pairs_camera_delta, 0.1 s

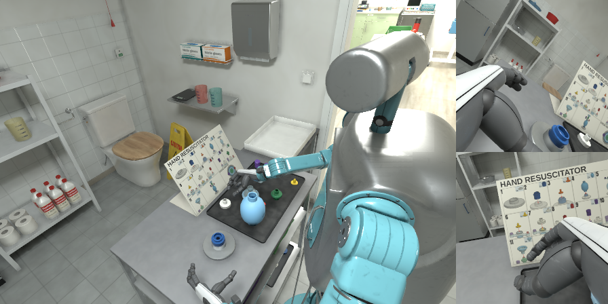R 18 165 1082, -61 79 5, -53 -45 72, 17, tips 16 25 124, 16 69 125, 6 44 74. L -50 399 860, 20 -43 88, 98 5 -19, 96, tips 15 25 115, 21 -119 116, 4 -120 117. Base. Camera 936, -7 -82 -57

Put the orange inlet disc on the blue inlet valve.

R: position x=+20 y=-29 z=+42 rotation rx=+0.4 ry=+4.1 rz=+2.7 grip=-1 thumb thumb_x=+0 thumb_y=+2 thumb_z=-1 index index_x=+0 index_y=-2 index_z=+0 middle middle_x=+0 middle_y=+0 middle_z=-1 | L: position x=+0 y=+0 z=+0 thumb thumb_x=+0 thumb_y=+0 thumb_z=+0 index index_x=+0 index_y=+0 index_z=+0 middle middle_x=+0 middle_y=+1 middle_z=+0 | base forward=+0 left=+0 turn_left=+0.0
